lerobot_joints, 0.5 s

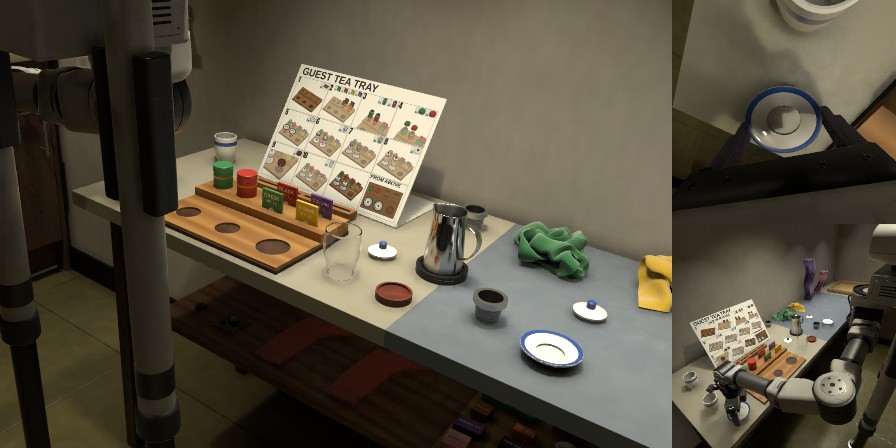R joints -101 84 101 95 97 80 -40, 553 425 25, 0 0 -100, 71 -71 0, 94. Torso joints 682. Base. Camera -327 -719 611, 75 51 -42, 59 -80 7
{"j1.pos": -101.2, "j2.pos": 84.2, "j3.pos": 101.1, "j4.pos": 94.6, "j5.pos": 96.7, "j6.pos": 79.5, "j7.pos": -39.8, "grip.pos": 85, "t1.pos": 682.2, "forward.pos": 0.0, "left.pos": 0.0, "turn_left.pos": 0.0}

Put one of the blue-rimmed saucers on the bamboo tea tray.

{"j1.pos": -100.5, "j2.pos": 86.5, "j3.pos": 100.4, "j4.pos": 114.6, "j5.pos": 97.3, "j6.pos": 82.1, "j7.pos": -60.0, "grip.pos": 76, "t1.pos": 683.2, "forward.pos": 0.0, "left.pos": 0.0, "turn_left.pos": 0.0}
